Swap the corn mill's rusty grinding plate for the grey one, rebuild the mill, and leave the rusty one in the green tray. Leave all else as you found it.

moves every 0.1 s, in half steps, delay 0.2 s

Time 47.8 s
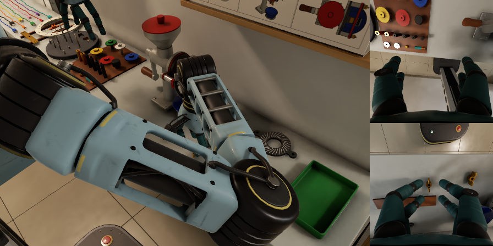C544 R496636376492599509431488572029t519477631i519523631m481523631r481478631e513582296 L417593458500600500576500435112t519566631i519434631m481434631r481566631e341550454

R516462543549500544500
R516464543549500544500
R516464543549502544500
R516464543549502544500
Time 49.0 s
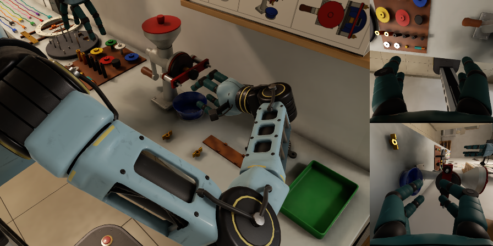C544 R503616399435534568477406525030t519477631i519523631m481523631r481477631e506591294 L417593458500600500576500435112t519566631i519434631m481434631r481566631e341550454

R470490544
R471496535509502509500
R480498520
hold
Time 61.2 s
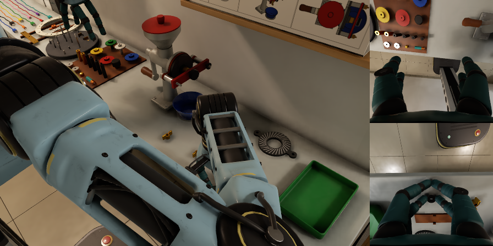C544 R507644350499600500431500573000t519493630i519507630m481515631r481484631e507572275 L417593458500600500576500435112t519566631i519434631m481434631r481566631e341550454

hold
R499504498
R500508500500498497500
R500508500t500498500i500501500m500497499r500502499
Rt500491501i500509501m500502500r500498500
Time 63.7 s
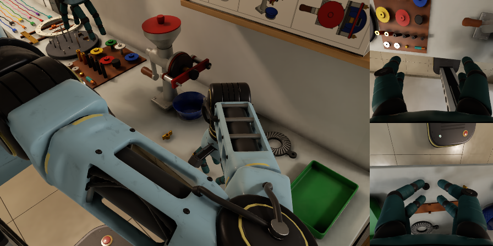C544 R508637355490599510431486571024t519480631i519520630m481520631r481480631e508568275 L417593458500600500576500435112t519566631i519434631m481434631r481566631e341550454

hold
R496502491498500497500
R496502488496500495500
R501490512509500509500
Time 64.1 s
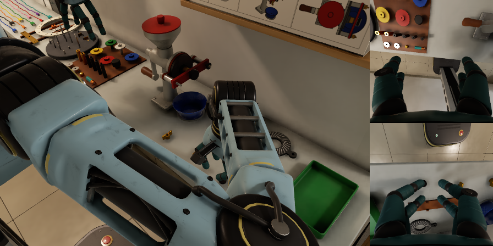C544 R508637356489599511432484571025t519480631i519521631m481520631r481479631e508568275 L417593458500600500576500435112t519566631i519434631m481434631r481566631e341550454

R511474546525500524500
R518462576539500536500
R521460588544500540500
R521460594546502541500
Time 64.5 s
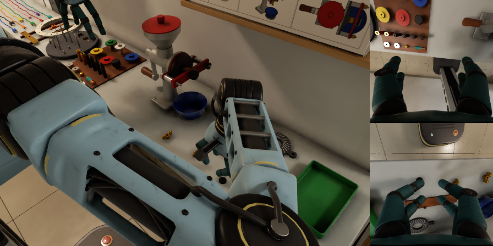C544 R509635358485598516432478570025t519479631i519521631m481520631r481479631e509567275 L417593458500600500576500435112t519566631i519434631m481434631r481566631e341550454

R518462593548502542500
R516462594548500542500
R516464594548500542500
R517464596546500543500
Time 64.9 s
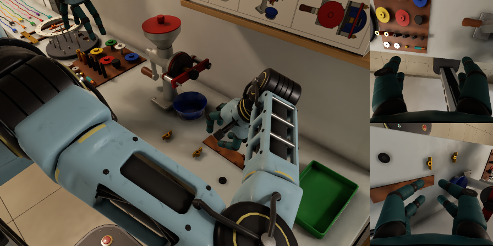C544 R512628375461583540443445560025t519479631i519521631m481520631r481479631e508579280 L417593458500600500576500435112t519566631i519434631m481434631r481566631e341550454

R517464596546502543500
R516464594545502542500
R515466595546502541500
R512468595546502541500
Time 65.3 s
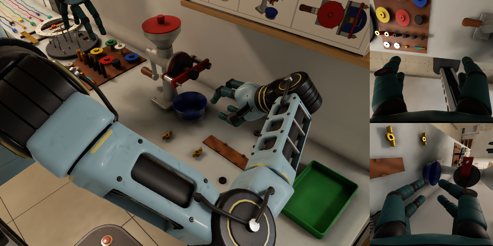C544 R515620394440552561464414538025t519479631i519521631m481520631r481479631e506591294 L417593458500600500576500435112t519566631i519434631m481434631r481566631e341550454

R507470596544502540500
R500476589539502536500
R490482579531502529500
R480490558521502519500
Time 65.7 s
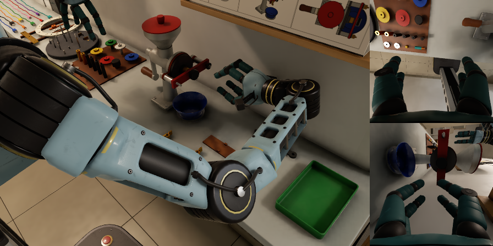C544 R517614409432521570485402515025t519479631i519521631m481520631r481479631e504598313 L417593458500600500576500435112t519566631i519434631m481434631r481566631e341550454

R476494539
R481498521
R490500507501500502500
hold
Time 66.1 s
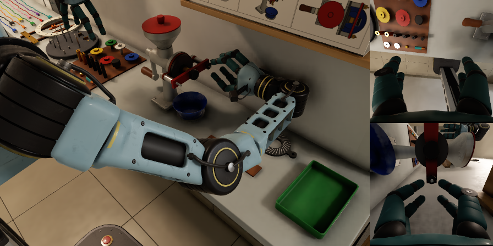C544 R515612421431501572500400500025t519479631i519521631m481520631r481479631e501599326 L417593458500600500576500435112t519566631i519434631m481434631r481566631e341550454

R499500498500500500500
R499498498
hold
hold
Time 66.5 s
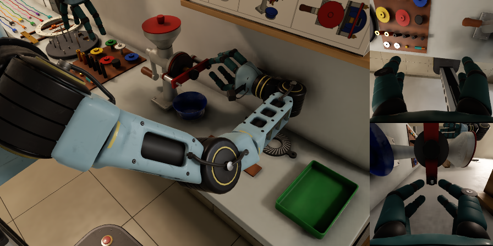C544 R514612423431500572500400500025t519479631i519521631m481520631r481479631e500599327 L417593458500600500576500435112t519566631i519434631m481434631r481566631e341550454

R494498502
R490498507
R487498509
R489498508500502500500
hold
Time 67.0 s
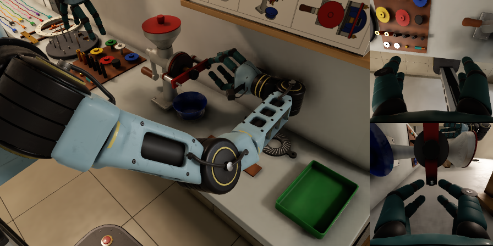C544 R513612423431500572500400500025t519479631i519521631m481520631r481479631e500599327 L417593458500600500576500435112t519566631i519434631m481434631r481566631e341550454

R496498501
hold
Rt500504500i500495500m500495500r500505500
hold
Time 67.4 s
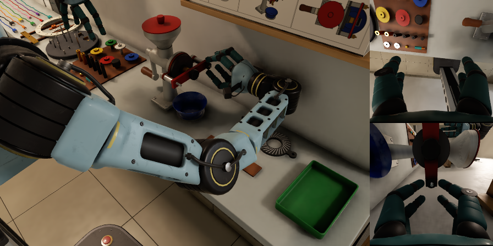C544 R512611425431500573500400500025t519479631i519521631m481520631r481479631e500600327 L417593458500600500576500435112t519566631i519434631m481434631r481566631e341550454

Rt500504500i500495500m500495500
Rt500504500i500495500m500495500r500505500
Rt500504500i500499500m500495500r500505500
Rt500499500m500495500
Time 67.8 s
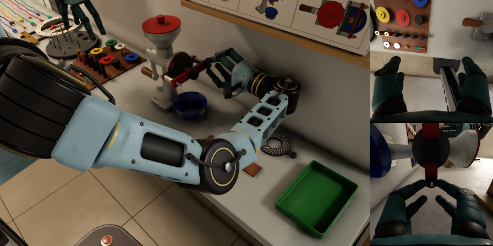C544 R512611425431500573500400500017t519483631i519517631m481516631r481484631e500600327 L417593458500600500576500435112t519566631i519434631m481434631r481566631e341550454

Ri500500499m500495500r500505500
Rm500495500r500505500
Rm500495500r500505500
Rm500495500r500505500
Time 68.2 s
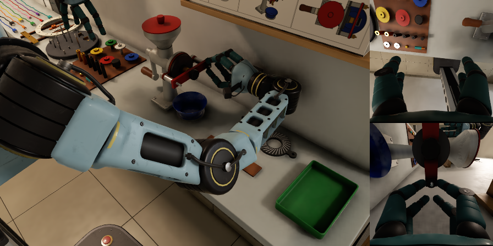C544 R512611425431500573500400500018t519483631i519517631m481510631r481489631e500600327 L417593458500600500576500435112t519566631i519434631m481434631r481566631e341550454

Rm500496500r500505500
Rt500503499i500495499m500495498r500504498
Rt500506498i500491497m500492496r500507496
hold
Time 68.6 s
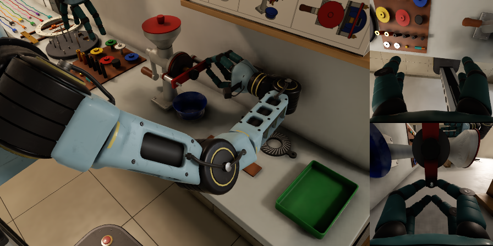C544 R512611425431500573500400500018t519483631i519517631m481507632r481493632e500600327 L417593458500600500576500435112t519566631i519434631m481434631r481566631e341550454

Rr500507497
Rr500507497
hold
hold
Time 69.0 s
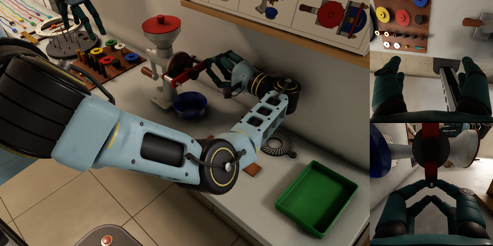C544 R512611425431500573500400500015t519484630i519515631m481505631r481493631e500600327 L417593458500600500576500435112t519566631i519434631m481434631r481566631e341550454

R507498490
R513498481499500498500
R521502470491500491500t500504499i500493498m500494497r500506497
R520508463483500483500e514494475
R518514463475500476500i500494498
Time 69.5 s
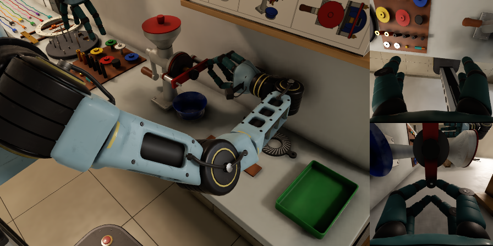C544 R513611423432501573499400501015t519484630i519515630m481505631r481493631e500599327 L417593458500600500576500435112t519566631i519434631m481434631r481566631e341550454

R511520465470500472500
R507524468468500469500
R505528469467498467500
R503530470467498467500
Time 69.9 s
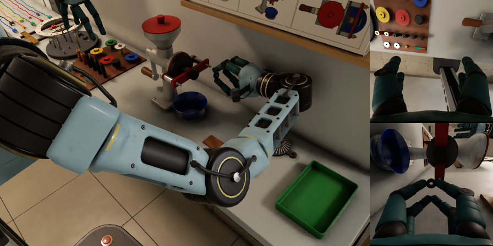C544 R517615417433522571485402516015t519484630i519515631m481505631r481493630e503598320 L417593458500600500576500435112t519566631i519434631m481434631r481566631e341550454

R502532472468500469500
R500532473468500469500
R499532471466500470500
R500532473465500469500
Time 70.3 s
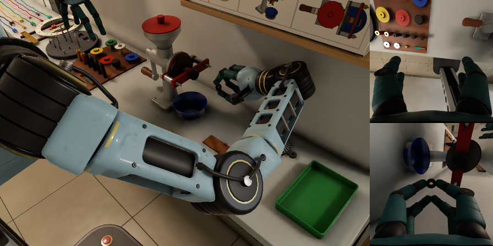C544 R517620413439545565469411533015t519484630i519515631m481505631r481493630e506595314 L417593458500600500576500435112t519566631i519434631m481434631r481566631e341550454

R500532473465500469500
R500532473467500467500
R500530473467500467500
R500530473466500470500
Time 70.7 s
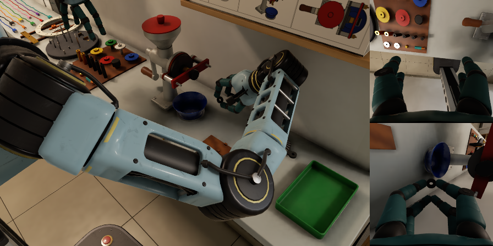C544 R518627408450568553453427550015t519484630i519515631m481505631r481493630e509591310 L417593458500600500576500435112t519566631i519434631m481434631r481566631e341550454

R500528473466500470500
R499526474465500469500
R499524474467498467500
R499522474467500467500
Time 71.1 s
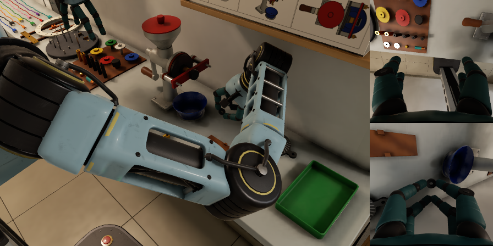C544 R519634402467588535440452564015t519484630i519515631m481505631r481493630e511588310 L417593458500600500576500435112t519566631i519434631m481434631r481566631e341550454

R500522476468500469500
R498524477466500470500
R498524480466500470500
R497528485472500475500
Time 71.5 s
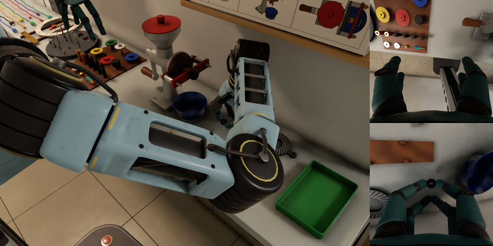C544 R519638397485598516433478571015t519484630i519515631m481505631r481493630e512587312 L417593458500600500576500435112t519566631i519434631m481434631r481566631e341550454

R497530490482500481500
R498522494490500490500
hold
hold
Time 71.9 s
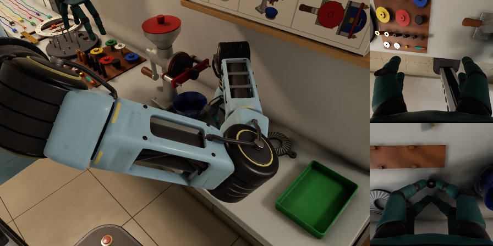C544 R519643395498600502431497573015t519484630i519515631m481505631r481493630e512587317 L417593458500600500576500435112t519566631i519434631m481434631r481566631e341550454

hold
R498504501
R498506501501498502500t500502499i500495498m500496498r500504498
R499506498t500501500i500498500m500499500r500501500
Rt500499500i500501500m500501500r500499500
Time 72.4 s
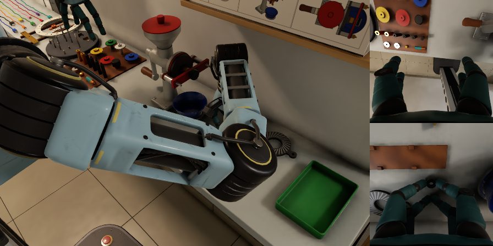C544 R519645395500600500431500573015t519484630i519515631m481505631r481493630e512587318 L417593458500600500576500435112t519566631i519434631m481434631r481566631e341550454

R499502498t500497500i500504500m500504500r500497500
Rt500495500i500505500m500506500r500495500
Rt500493500i500508500m500515500r500488500
Rt500492500i500508500m500516500r500486500
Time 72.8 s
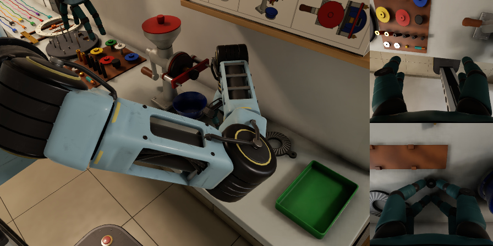C544 R519645395500600500431500572018t519483630i519517631m481507630r481491630e511588318 L417593458500600500576500435112t519566631i519434631m481434631r481566631e341550454

R500502497t500493500i500507500m500516500r500487500
Rt500494501i500506501m500512500r500490501
Rt500499500i500500501m500501500r500499500
Rt500504500i500493499m500490499r500508499
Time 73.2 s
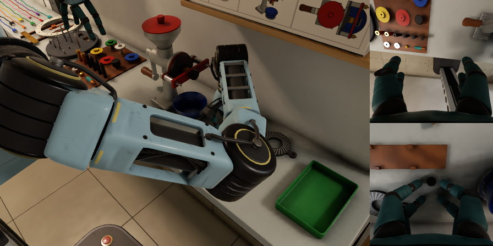C544 R519645395500600500431500572033t519475630i519524630m481522630r481479630e511588318 L417593458500600500576500435112t519566631i519434631m481434631r481566631e341550454

hold
hold
Rt500503499i500495499
R499500498500500500500t500503500
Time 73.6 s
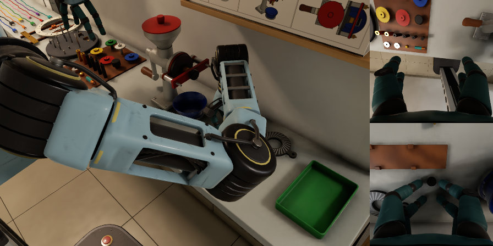C544 R519645395500600500431500572027t519477630i519520630m481517630r481484630e511588318 L417593458500600500576500435112t519566631i519434631m481434631r481566631e341550454

R497488500t500503500i500497500
R497474500502500503500
R496464501515500514500i500501500m500502500r500498500
R490464503530500528500t500498500i500505501m500506501r500494501
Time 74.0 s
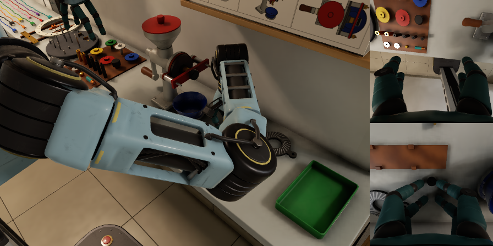C544 R519645395500600500431500572021t519479630i519517629m481514630r481486629e511588318 L417593458500600500576500435112t519566631i519434631m481434631r481566631e341550454

R485468503542500538500t500496501i500507502m500509502r500491502
R483468507546500543500i500506502
R481468508548500547500i500504501m500505501
R481464511548500547500
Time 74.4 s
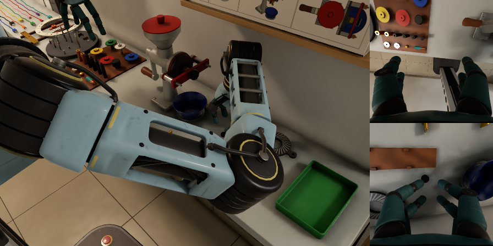C544 R517638396483597518433476570027t519478631i519521631m481520631r481480631e512587312 L417593458500600500576500435112t519566631i519434631m481434631r481566631e341550454

R479460512550502545500e482520461
R481456514550502545500
R481454514548500547500
R481450514548500547500
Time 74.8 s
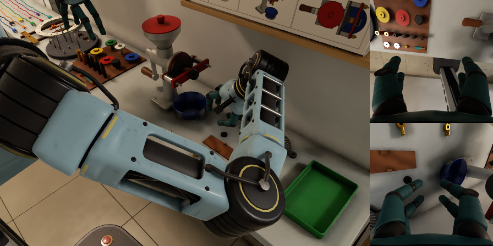C544 R513631399459580543445440558031t519476631i519523631m481524631r481477631e511588303 L417593458500600500576500435112t519566631i519434631m481434631r481566631e341550454

R479448515548500547500
R477448516550500545500
R477452516550500545500
R476456518547500545500
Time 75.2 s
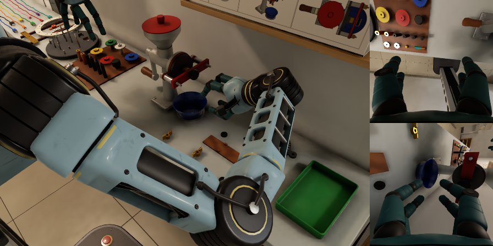C544 R509622402440550562465414537031t519476631i519523631m481524631r481477631e507593300 L417593458500600500576500435112t519566631i519434631m481434631r481566631e341550454

R471462521547502545500
R467468526544502540500
R467480529531500529500
R468490528
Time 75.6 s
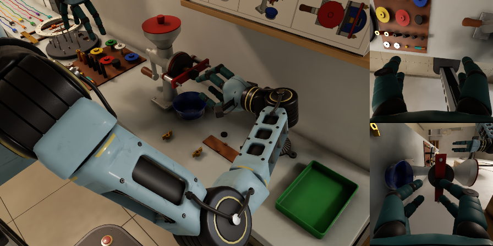C544 R504614406431514571491401510031t519476631i519523631m481524631r481477631e501600302 L417593458500600500576500435112t519566631i519434631m481434631r481566631e341550454

R480496520
R489500508
R496500501
hold
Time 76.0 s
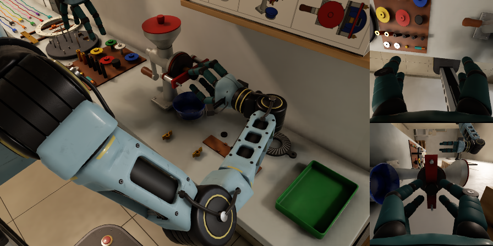C544 R500611410431500572500400500031t519476631i519523631m481524631r481477631e496605307 L417593458500600500576500435112t519566631i519434631m481434631r481566631e341550454

hold
R495498504500502500500
R490498507
R487498509
R489498508
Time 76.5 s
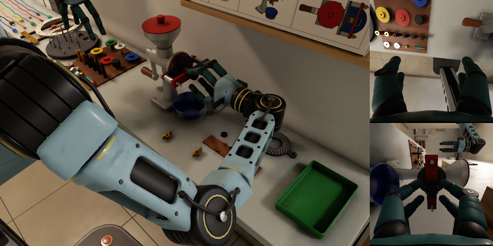C544 R499612411431500572500400500031t519476631i519523631m481524631r481477631e496605307 L417593458500600500576500435112t519566631i519434631m481434631r481566631e341550454

hold
R497498502
hold
Rt500505500i500494500m500494500r500506500
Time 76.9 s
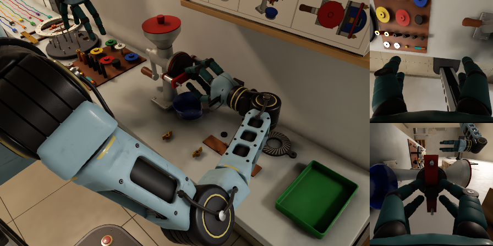C544 R498611413431500573500400500031t519476631i519523631m481524631r481477631e495605307 L417593458500600500576500435112t519566631i519434631m481434631r481566631e341550454

hold
Rt500505500
Rt500505500i500494500m500494500r500506500
Rt500505500i500494500m500494500r500506500
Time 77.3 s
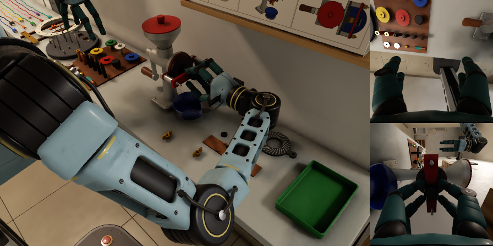C544 R498611413431500573500400500024t519480631i519520631m481520631r481480631e495605308 L417593458500600500576500435112t519566631i519434631m481434631r481566631e341550454

Rt500503500i500499500m500497500r500501500
Rt500505498i500492497m500492497r500508497
hold
Rt500506498i500490496m500491496r500510496
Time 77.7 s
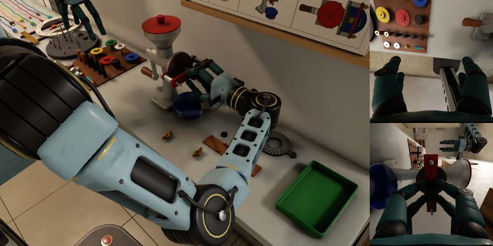C544 R498611413431500573500400500015t519485631i519516632m481515632r481484632e496605307 L417593458500600500576500435112t519566631i519434631m481434631r481566631e341550454

Ri500492497m500492497r500508497
Rt500504499i500491497m500491497r500509497
Rt500505498i500490496m500490496r500510496
Rt500506498i500489496m500489496r500512496
Ri500488495m500488495r500513495
Rt500508497i500486494m500486494r500514494
Ri500485493m500485493r500515493
Rt500509496i500484492m500484492r500517492
Rt500510496i500482492m500483492
Rt500511495i500481491m500481491r500519491
Ri500480490m500480490r500520490
R499500496t500512494i500479489m500479489r500521489e497504502
R506498488e497502500
R518498477
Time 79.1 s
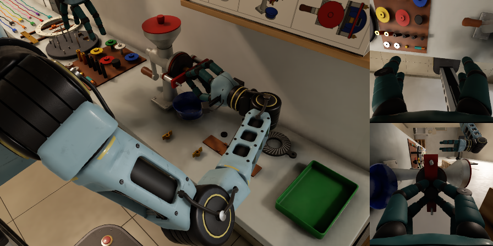C544 R498611413431500573500400500007t519488630i519511630m481511630r481489630e496605307 L417593458500600500576500435112t519566631i519434631m481434631r481566631e341550454

R530498466
R529502462494500492500
R518508463483500483500
R504514468474500474500
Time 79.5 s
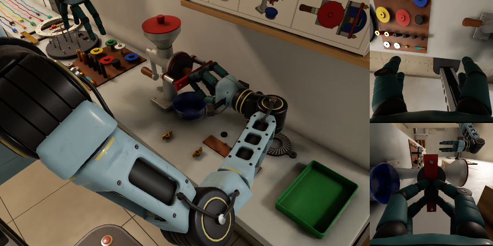C544 R501611409431500573500400500007t519488630i519511630m481511630r481489630e496605306 L417593458500600500576500435112t519566631i519434631m481434631r481566631e341550454

R493516470469500471500
R487518472468500469500
R486520473468500469500
R484522474468500469500
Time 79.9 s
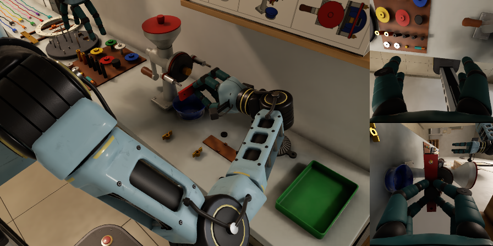C544 R502615403433522571485402516007t519488630i519511630m481511630r481489630e499600299 L417593458500600500576500435112t519566631i519434631m481434631r481566631e341550454

R485522476466500470500
R482524476466500470500
R482524476466498470500
R481524477468498469500e516476496
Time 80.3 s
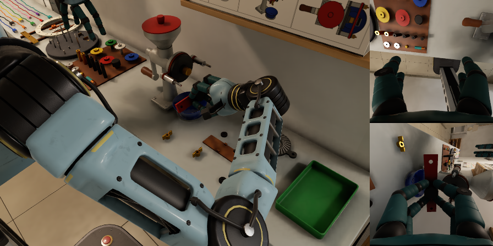C544 R500620399440548564467412535007t519488630i519511630m481511630r481489630e504593293 L417593458500600500576500435112t519566631i519434631m481434631r481566631e341550454

R482522478468500469500
R482522478468500469500
R482522478467500472500
R479522478467500472500
